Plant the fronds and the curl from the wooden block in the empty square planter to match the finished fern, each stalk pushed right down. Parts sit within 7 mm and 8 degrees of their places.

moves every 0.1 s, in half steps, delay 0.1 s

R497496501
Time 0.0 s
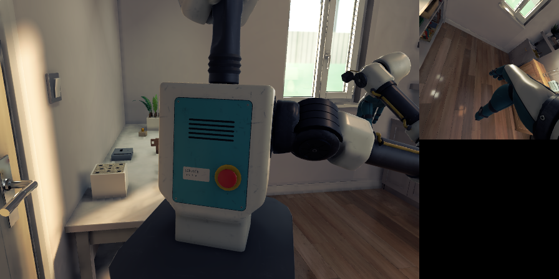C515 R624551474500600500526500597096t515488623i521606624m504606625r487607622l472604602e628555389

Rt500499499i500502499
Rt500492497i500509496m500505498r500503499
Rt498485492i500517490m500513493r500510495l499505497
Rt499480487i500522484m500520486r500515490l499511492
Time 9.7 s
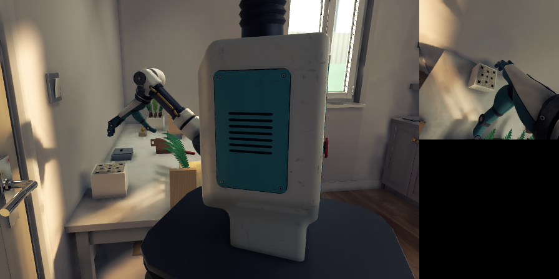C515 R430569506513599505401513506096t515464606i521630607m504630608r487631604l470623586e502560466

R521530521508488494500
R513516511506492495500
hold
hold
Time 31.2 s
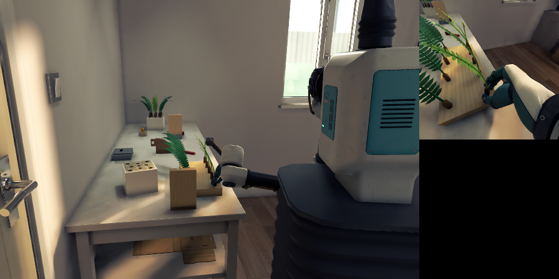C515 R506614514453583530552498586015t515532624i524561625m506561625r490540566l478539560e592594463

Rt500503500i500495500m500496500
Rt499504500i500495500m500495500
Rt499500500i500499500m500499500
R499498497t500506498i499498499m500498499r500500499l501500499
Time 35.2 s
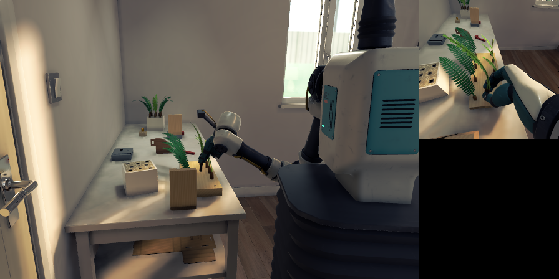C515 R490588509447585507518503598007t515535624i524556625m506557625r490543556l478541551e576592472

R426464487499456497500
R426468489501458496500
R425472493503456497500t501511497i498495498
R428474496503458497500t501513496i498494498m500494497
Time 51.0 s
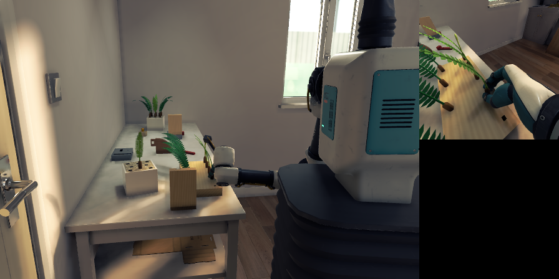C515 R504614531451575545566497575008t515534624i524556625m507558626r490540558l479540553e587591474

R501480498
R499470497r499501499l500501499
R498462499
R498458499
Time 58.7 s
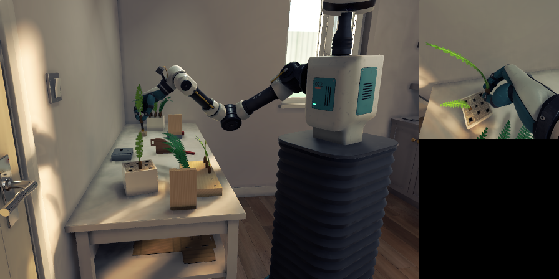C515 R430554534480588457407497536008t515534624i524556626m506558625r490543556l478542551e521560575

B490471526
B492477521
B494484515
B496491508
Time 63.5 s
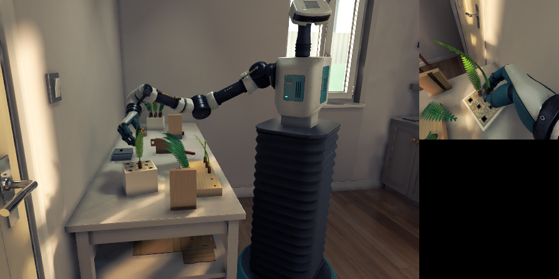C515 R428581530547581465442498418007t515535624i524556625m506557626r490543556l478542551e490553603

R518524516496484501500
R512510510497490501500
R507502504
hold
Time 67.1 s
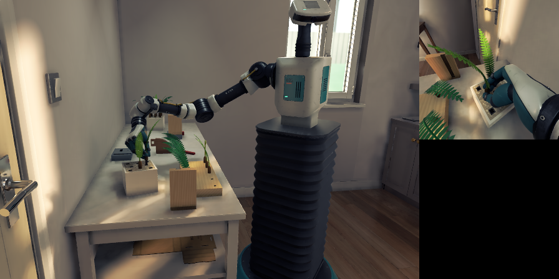C515 R435592529548582469453494412007t515534624i524555626m507558626r490543556l478542551e493558605

R504506501m499490495
R502514501503500499500i499496498
R503522499
R503520499503500499500
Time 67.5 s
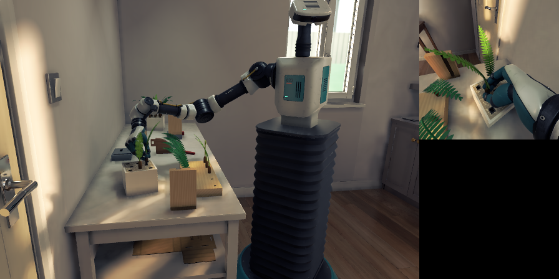C515 R435595529548582470453495412007t515534624i525555625m506557625r490543556l478542551e493558603

R503518499503500499500
R502512501
hold
R504500501
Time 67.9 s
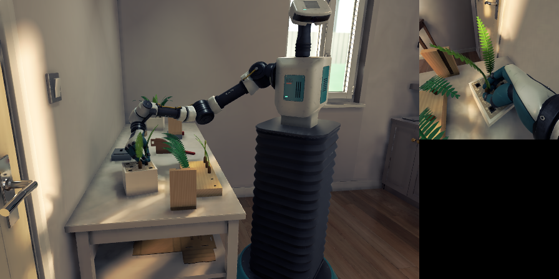C515 R435598529549582471453496412007t515534624i525555625m506557625r490543556l478542551e493559601

hold
R504496501
hold
hold
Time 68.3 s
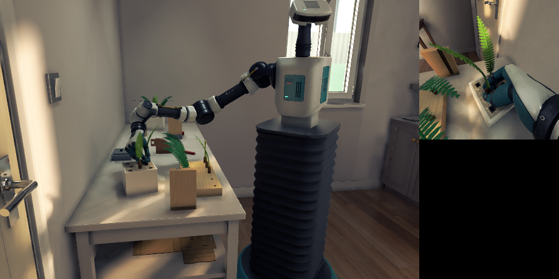C515 R435598529549582471453496412007t515535624i525555625m506557625r490543556l478542551e493559601

Rt500510497i499497499m500493497
Rt500503499i500499500m500498499
Rt500499500i500501500m500501500
Rt500497500i500503500m500503500
Rt500495500i500505500m500504500
Rt500492500i501511500m500509500r500498503l500498503
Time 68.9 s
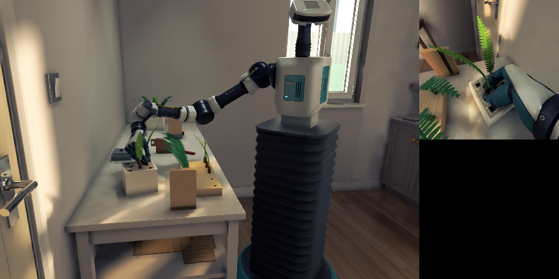C515 R435598529549582471453496412012t515532624i525557625m506560626r490543556l478542551e493559601

Rt500495500i499509500m500507500r500499503l500499503
Rt500498500m500504500r500498507l501498506
Ri499501500r500500504l501499503
Rr500500504
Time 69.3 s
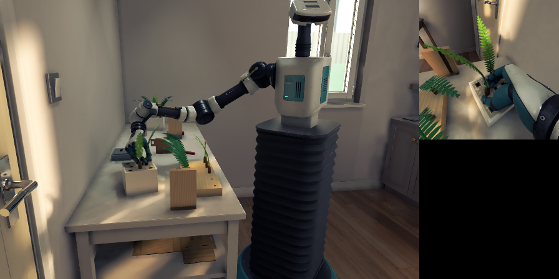C515 R435598529549582471453496412026t515527624i524567625m506568626r490541562l478540555e493559601

R502494501r500500502l500500502
R499488502r500500502
R494480506r500500502
R489468509r500499501l500500502
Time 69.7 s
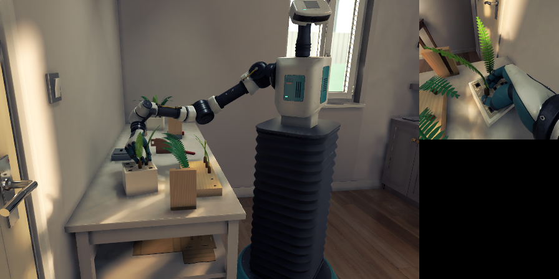C515 R434597530549582471453496412025t515527624i524567625m506568626r490541565l478540558e493559601

R483458514r500499501
R476448516
R473438519499500502500
R469426518494502506500
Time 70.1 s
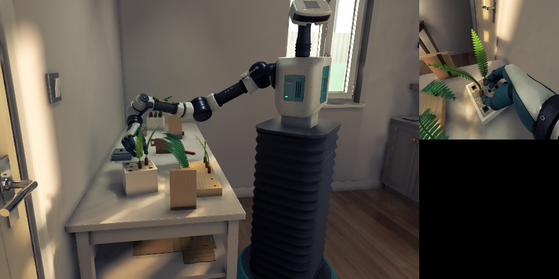C515 R429588532548582471453496412025t515527624i524567625m506568626r490540566l478540559e490554600

R467418517490504512500
R471422512488506513500
R481436508488508511500
R492462504492508506500
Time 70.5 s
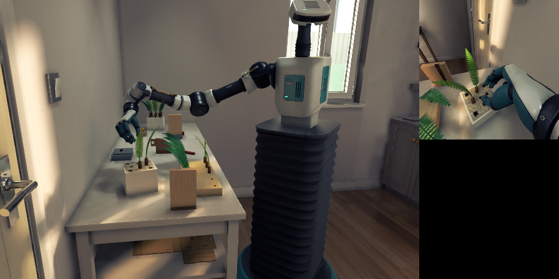C515 R423575534541583463451487414025t515527624i524567625m506568626r490540566l478540559e487548604

hold
R504496501
hold
hold
B497501498
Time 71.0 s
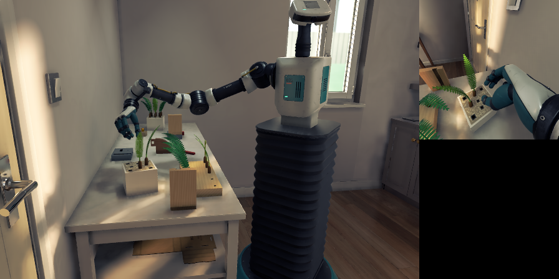C515 R422573534540583461449485415025t515527624i524567625m506568626r490540566l478540559e487548606

B488504492
B475509483
B463515475
B453519468
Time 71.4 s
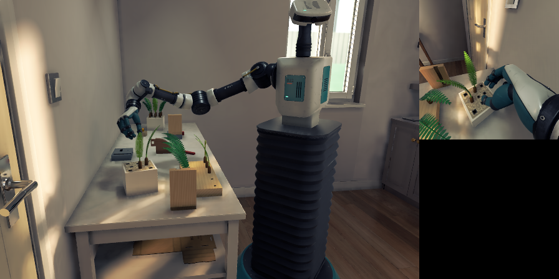C515 R426574544539583460446485417025t515527624i524567625m506568626r490540566l478540559e498548618

B446522463
B441523460
B440524460
B444522462
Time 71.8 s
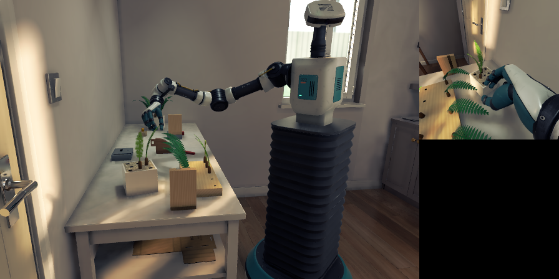C515 R447573577534583456438485423025t515527624i524567625m506568626r490540566l478540559e525548641

B449521464
B457517470
B468513478
B481508486
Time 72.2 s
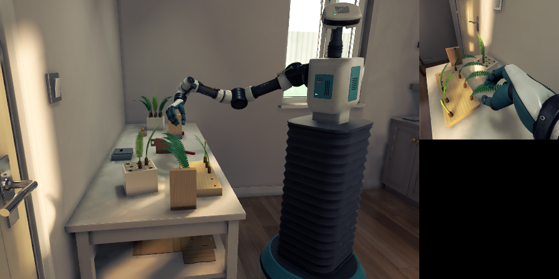C515 R468572603529583452430484430025t515527624i524567625m506568626r490540566l478540559e549548657

hold
hold
hold
hold
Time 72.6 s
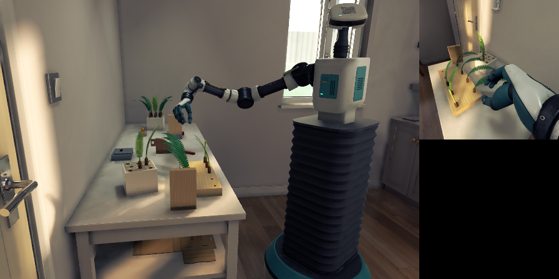C515 R470573606529583452429485431025t515527624i524567625m506568626r490540566l478540559e551548658

hold
hold
hold
hold
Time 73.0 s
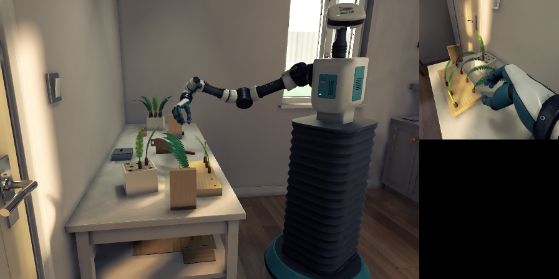C515 R471573607529583452429485431025t515527624i524567625m506568626r490540566l478540559e551548659

hold
hold
hold
R513514492497500495500
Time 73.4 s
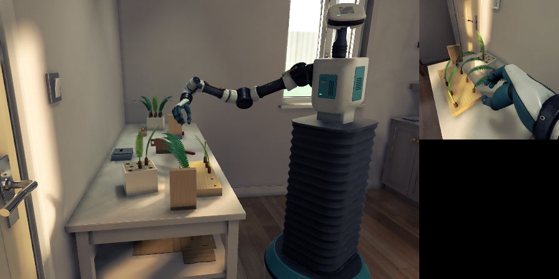C515 R470573606529583452429485431025t515527624i524567625m506568626r490540566l478540559e551548659

R523534482495500490500
R532562470493502483500
R538576468492502481500
R543588465490504478500
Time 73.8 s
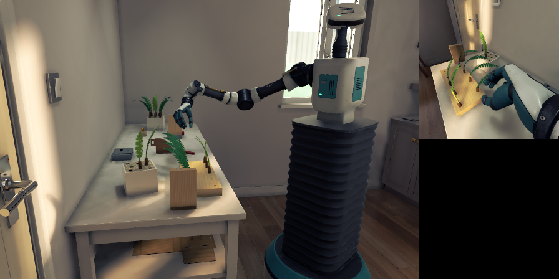C515 R474581603535579449428488432025t515527624i524567625m506568626r490540566l478540559e553553658

R544588468492504479500
R546590468492506479500
R545586472492508479500
R541572477493508483500
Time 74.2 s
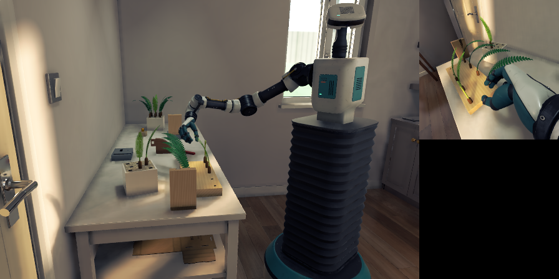C515 R482599596544570444425495435025t515527624i524567625m506568626r490540566l478540559e558561656

R535554482495506488500
R525534487498502493500
R515518492499502496500
hold
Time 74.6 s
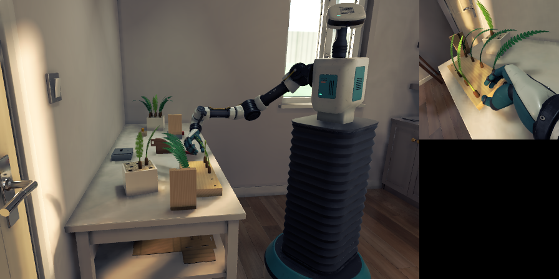C515 R488609593547565440422499437025t515527624i524567625m506568626r490540566l478540559e561565655

R504500499
hold
R504496499
hold
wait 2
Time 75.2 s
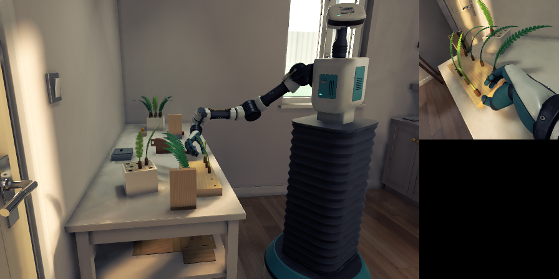C515 R489610593548564440422500438025t515527624i524567625m506568626r490540566l478540559e561565655

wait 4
R514496490500502500500
R523498480
R529506474500504500500
R528512471500506500500
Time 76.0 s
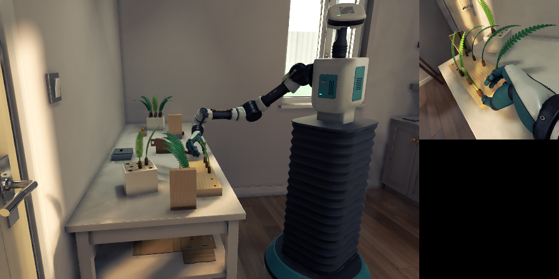C515 R491610590547564439421500439025t515527624i524567625m506568626r490540566l478540559e564567657

R523516474
R517514480
R510510488
R509504492
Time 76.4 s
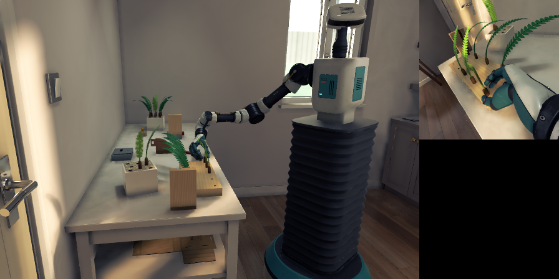C515 R494613586546564438420500440025t515527624i524567625m506568626r490540566l478540559e567570657

R506500495502500501500
hold
hold
Rt500504500i500495500m500494499
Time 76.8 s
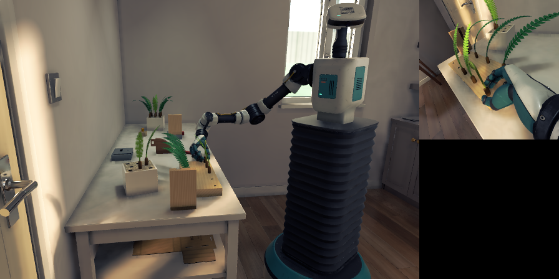C515 R495614585545565439420500440025t515527624i524567625m506568626r490540566l478540559e567571656

hold
Rt500504500i499495500m500495500
Rt500503500i499495500m500496500
Rt500503500i500495500m500496500
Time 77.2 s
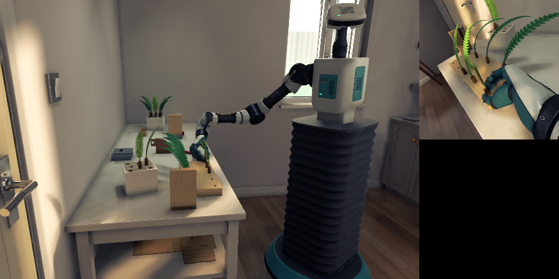C515 R495614585546565439420500440014t515531624i523560625m506561625r490540566l478540559e567571656

Rt500503500i500495500m500495500
Rt500504500i500494500m499500500
Rt500502499i500498499m500499499
Rt501508498i499496498m500496498r500500498l501500499
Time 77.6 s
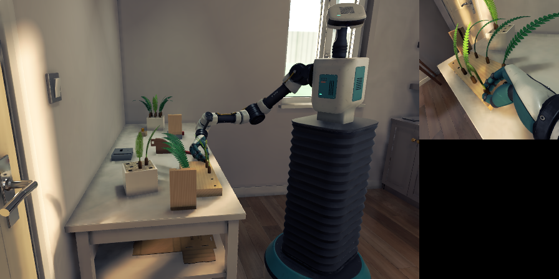C515 R495614585545565439420500440010t515533625i524557626m506559625r490540566l478540559e567571656

Rt501512496i498495497m500494497r500500497l501500497
Rt501509497m500496498
Ri499494498m500495498r500500497l501500497
Rr500500497
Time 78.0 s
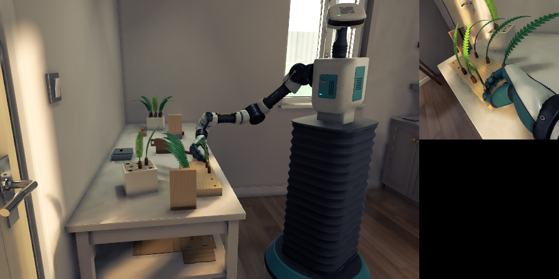C515 R495614585545565439420500440009t515534624i524557625m506558625r490540562l479540556e567571656

Rt500509497l500500498
Rr500500497l500500498
Rt501510497l500500498
R504490501r500501497l500501498
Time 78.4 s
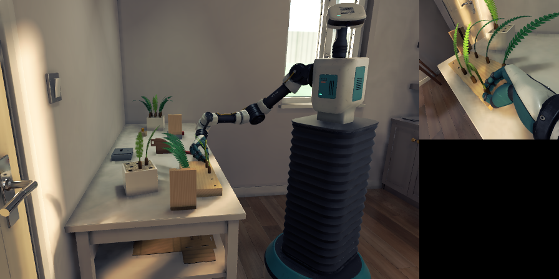C515 R495614585545565439420500440008t515534624i524557625m507558625r491540559l479540554e567571656

R504482501i498493498m499494498l500501498
R502472501t501511497
R503464499r499501499l500501499
R504458499l500501499
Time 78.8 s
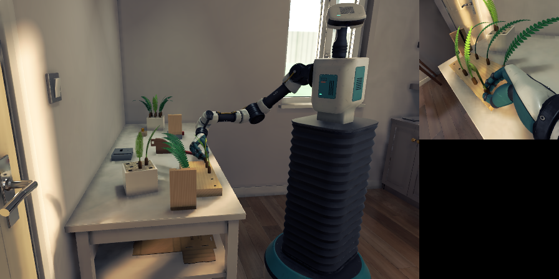C515 R495610585545565439420500440008t515534624i523556626m506558625r490541557l479541552e567569658

R504456499t502512497r499501499
R502462501
R503472499t501513496r500502499
R503482499i499493497
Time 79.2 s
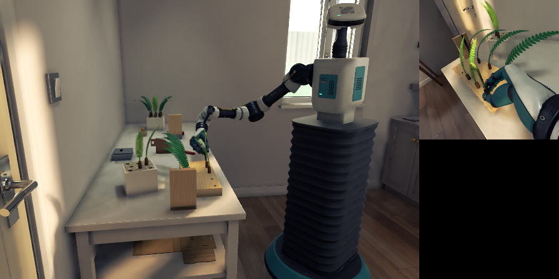C515 R495604585545565439420500440008t515534624i523557626m506557625r490542556l478542551e566567661

hold
hold
hold
R497474497
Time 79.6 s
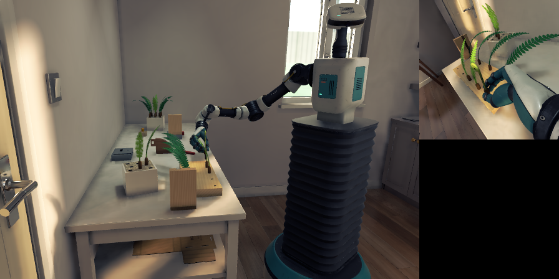C515 R495603585545565439420500440008t515534624i524557625m506557625r490543556l478542551e566567661

R490450493
R475422486497500501500
R464410482497502501500
R454402479497502503500
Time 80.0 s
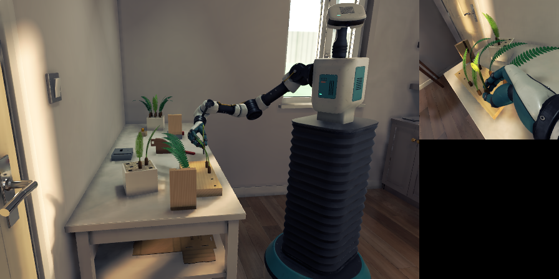C515 R490591583545564438419499441008t515534624i524557625m506557625r490543556l478542551e562564660

R452400479
R453400477499502502500
R453402475501504503500
R461416477503506503500
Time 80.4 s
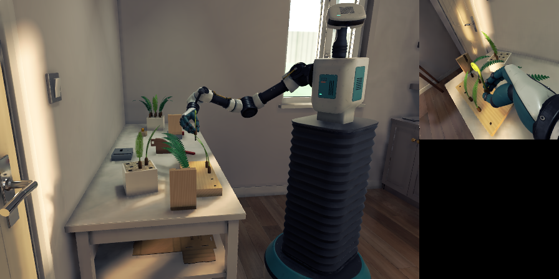C515 R481573579543565437419498442008t515534624i524557625m506558625r490543556l478542551e554559651

R471432480503504503500
R485460489504502501500
hold
R502494501
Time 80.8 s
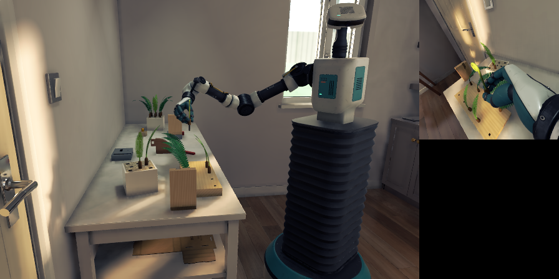C515 R476565576542566438418499443008t515534624i524557625m506558625r490543556l478542551e550555644

hold
hold
B502499501
B508496502
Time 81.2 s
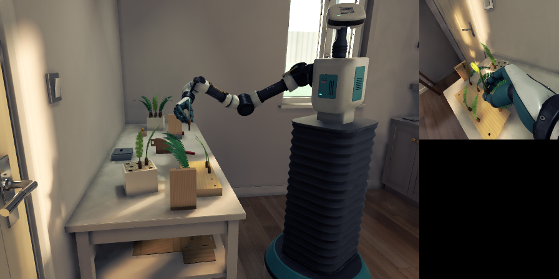C515 R476564576541566438418498443008t515534624i524557625m506558625r490543556l478542551e550555644

B516491504
B525486507
B533482509
B539480510
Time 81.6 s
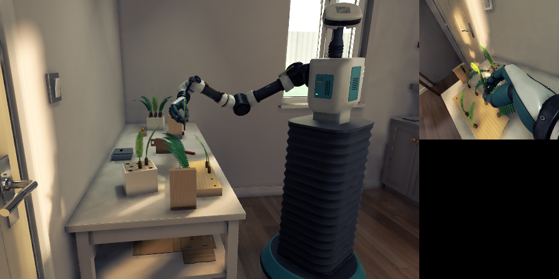C515 R466564572542567438419498442008t515534624i524557625m506558625r490543556l478542551e538555640

B543478511
B546476513
B547475513
B544477512
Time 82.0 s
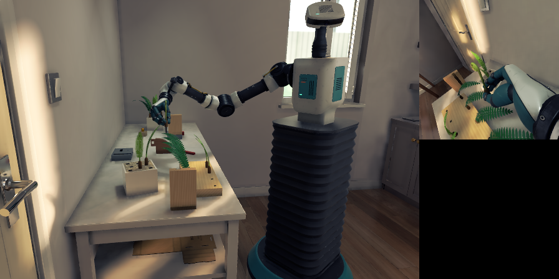C515 R446565560545566440421498439008t515534624i524557625m506558625r490543556l478542551e516555632

B542478511
B538480511
B531483509
B524487507
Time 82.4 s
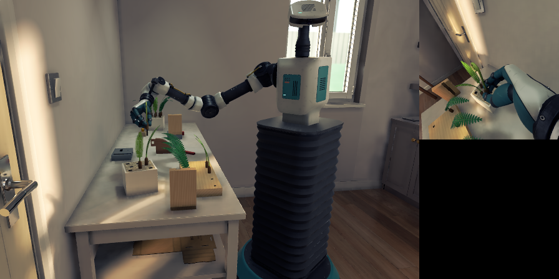C515 R429565550547566442423499437008t515534624i524557625m506558625r490543556l478542551e497556624

B516492504
hold
hold
hold
